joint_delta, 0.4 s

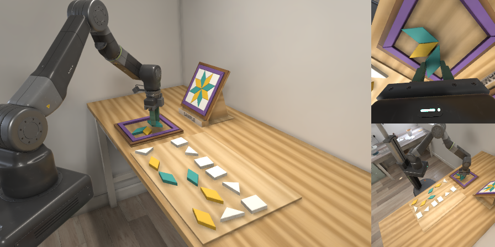R joints 0 60 66 0 54 83, 672 -61 62, -1 0 -100, 99 13 -1, 37. Torso joints 502. Base. Camera -387 -709 584, 83 39 -40, 41 -91 -4

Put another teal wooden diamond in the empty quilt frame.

R498514495502486496490 B500500500
